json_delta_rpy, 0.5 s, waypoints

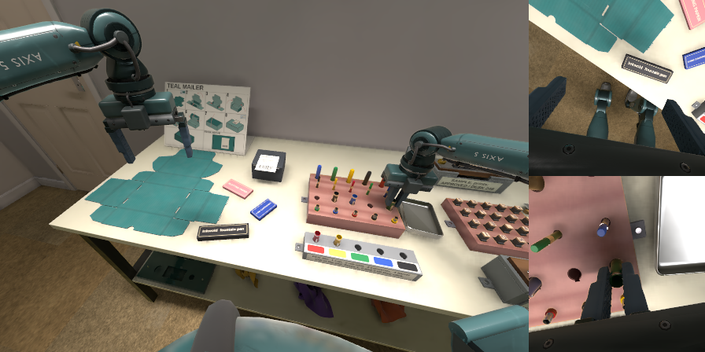R 439 -473 77, 0 0 -100, -39 -92 0, 14. L 506 139 281, 0 0 -100, 0 -100 0, 110. Base. Camera 113 -16 514, 76 -14 -64, -19 -98 0

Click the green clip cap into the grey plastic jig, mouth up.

{"right": {"position": {"x": -16.9, "y": 27.5, "z": 46.6}, "grip": 0.00}, "left": {"position": {"x": -0.1, "y": 0.1, "z": 0.0}}, "base": {"forward": -0.1, "left": -0.1, "turn_left": 0.0}}
